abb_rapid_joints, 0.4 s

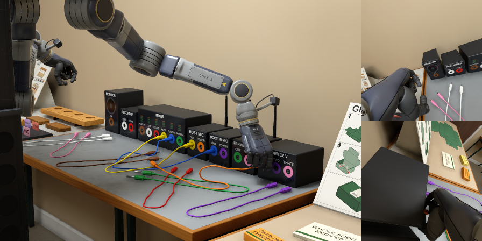R joints -15 60 96 59 -83 -55 68, 521 -414 34, 21 23 -95, -28 -92 -29, 0, tips 13 36 105, 19 57 107, 7 45 63, -10 43 56, -22 42 51. L joints 92 8 -35 120 37 -90 -20, 355 419 213, 21 -13 -97, -92 -36 -15, 12, tips 17 -28 106, 17 -66 108, 6 -43 74, -10 -40 66, -21 -39 60. Torso joints 680. Base. Camera -681 -1477 504, 63 75 -20, 77 -64 0
T_ROB_R: MoveAbsJ [-14.9,60.2,96.1,59.2,-83.1,-55.1,68.0], vmax, fine, tool0;
T_ROB_R: g_MoveTo 0.0;
T_ROB_R: Set_thumb [12.7,35.8,104.9];
T_ROB_R: Set_index [18.6,56.7,106.9];
T_ROB_R: Set_middle [6.7,44.6,62.5];
T_ROB_R: Set_ring [-10.2,43.0,55.5];
T_ROB_R: Set_little [-22.2,41.6,50.7];
T_ROB_L: MoveAbsJ [92.1,7.6,-34.5,119.9,37.0,-89.6,-19.7], vmax, fine, tool0;
T_ROB_L: g_MoveTo 11.7;
T_ROB_L: Set_thumb [17.4,-28.1,106.5];
T_ROB_L: Set_index [17.5,-66.3,107.8];
T_ROB_L: Set_middle [6.2,-43.2,74.2];
T_ROB_L: Set_ring [-9.9,-40.1,66.1];
T_ROB_L: Set_little [-21.5,-39.2,59.6];
Set_torso [680.5];
Set_base [0.0,0.0,0.0];

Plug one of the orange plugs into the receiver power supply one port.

T_ROB_R: MoveAbsJ [-14.4,60.3,95.4,57.8,-83.6,-55.4,68.9], vmax, fine, tool0;
T_ROB_R: Set_thumb [20.1,58.6,90.0];
T_ROB_R: Set_index [23.6,34.6,90.9];
T_ROB_R: Set_middle [6.7,44.6,62.4];
T_ROB_R: Set_ring [-10.5,42.4,56.2];
T_ROB_R: Set_little [-21.9,41.6,50.6];
T_ROB_L: MoveAbsJ [91.9,7.7,-34.6,119.7,36.8,-89.5,-19.6], vmax, fine, tool0;
T_ROB_L: g_MoveTo 11.8;
T_ROB_L: Set_thumb [17.5,-27.9,106.6];
T_ROB_L: Set_index [17.4,-66.4,107.8];
T_ROB_L: Set_middle [6.2,-43.3,74.9];
T_ROB_L: Set_ring [-9.9,-40.0,65.4];
T_ROB_L: Set_little [-21.1,-38.7,59.0];
Set_base [0.2,0.0,0.0];
